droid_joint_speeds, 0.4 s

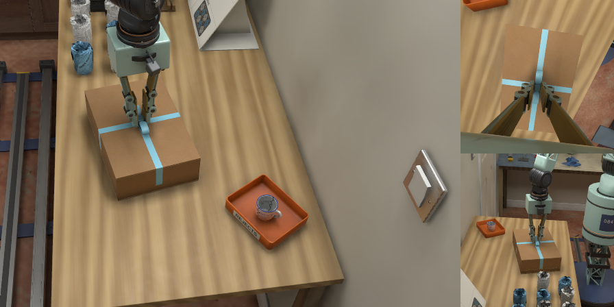R joints 47 39 121 0 20 121, 471 -473 114, 0 0 -100, -22 97 0, 17. Torso joints 159. Camera -488 -421 1067, 64 -20 -74, -17 -98 11

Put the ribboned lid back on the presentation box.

[0.00, 0.00, 0.00, 0.00, 0.00, 0.00, 0.84, 0.000]
